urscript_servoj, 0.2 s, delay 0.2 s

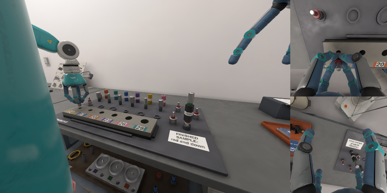R joints 105 19 -67 77 102 -98 -8, 416 45 1094, 0 0 -100, 0 100 0, 126, tips 0 -73 123, 72 0 123, 0 72 123, -72 0 123. L joints 90 138 -116 121 -85 66 -20, 172 597 924, 0 -1 -100, 97 -26 0, 8, tips 0 10 122, 10 0 122, 0 -11 122, -11 0 122. Torso joints 442. Base. Head 50 18. Camera 136 72 1080, 61 73 -30, 77 -64 0
servoj([1.8346, 0.3324, -1.1693, 1.3484, 1.7828, -1.7181, -0.1471]) # right
rq_move(0) # right
set_thumb([0.000, -0.073, 0.123]) # right
set_index([0.072, 0.000, 0.123]) # right
set_middle([0.000, 0.072, 0.123]) # right
set_ring([-0.072, 0.000, 0.123]) # right
servoj([1.5635, 2.4038, -2.0331, 2.1047, -1.4792, 1.1516, -0.3453]) # left
rq_move(239) # left
set_thumb([0.000, 0.010, 0.122]) # left
set_index([0.010, 0.000, 0.122]) # left
set_middle([0.000, -0.011, 0.122]) # left
set_ring([-0.011, 0.000, 0.122]) # left
set_torso([0.442])
set_base([0.000, 0.000, 0.0000])
set_head([0.8725, 0.3057])

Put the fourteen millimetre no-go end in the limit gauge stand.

servoj([1.8331, 0.3322, -1.1702, 1.3492, 1.7820, -1.7168, -0.1468]) # right
servoj([1.5364, 2.3840, -2.0491, 2.0989, -1.4813, 1.1063, -0.3440]) # left
rq_move(255) # left
set_thumb([0.000, -0.004, 0.113]) # left
set_index([-0.010, 0.000, 0.108]) # left
set_middle([0.000, 0.009, 0.109]) # left
set_ring([0.009, 0.000, 0.109]) # left
set_torso([0.443])
